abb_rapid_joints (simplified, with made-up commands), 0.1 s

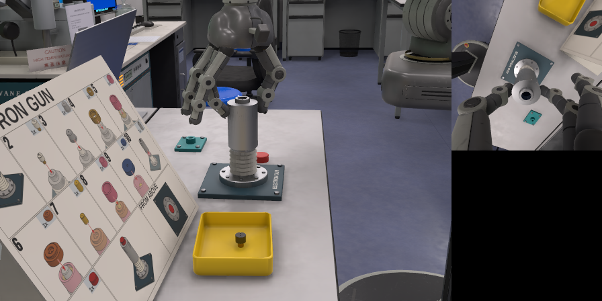R joints -43 30 17 88 -30 74 6, 390 489 156, 0 0 -100, 81 58 0, 47, tips 0 -37 175, 30 95 176, 0 34 178, -30 95 176. Torso joints 737. Camera 109 1430 427, 30 -89 -34, -95 -31 -2
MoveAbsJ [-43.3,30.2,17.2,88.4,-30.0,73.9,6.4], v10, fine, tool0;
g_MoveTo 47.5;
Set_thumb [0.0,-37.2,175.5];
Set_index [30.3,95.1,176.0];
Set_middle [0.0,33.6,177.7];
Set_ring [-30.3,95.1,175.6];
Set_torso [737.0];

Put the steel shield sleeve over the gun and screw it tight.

MoveAbsJ [-47.0,29.6,12.1,88.6,-26.9,73.5,30.4], v300, fine, tool0;
g_MoveTo 32.6;
Set_thumb [0.0,-17.9,170.1];
Set_index [30.3,95.0,176.0];
Set_middle [0.0,3.2,167.9];
Set_ring [-30.3,95.1,175.5];
